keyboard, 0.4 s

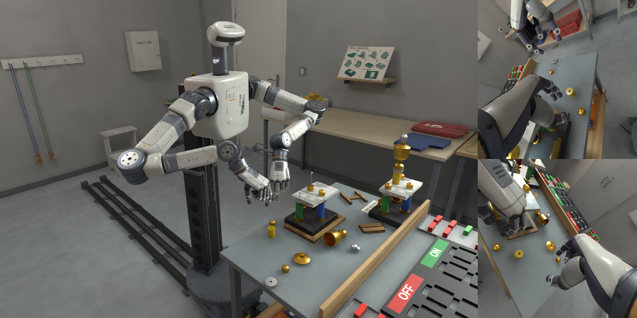R 52 573 966, 0 100 0, 96 0 -29, 32, tips 15 14 125, 15 79 126, 7 44 74, -10 40 66, -21 39 59. L 128 625 1109, -1 100 0, 14 0 99, 33, tips 15 -22 124, 24 -71 126, 6 -71 125, -10 -40 66, -21 -39 60. Base. Camera 775, -1 38 92, 100 3 0

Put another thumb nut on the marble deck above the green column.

L> a9 f74 q3
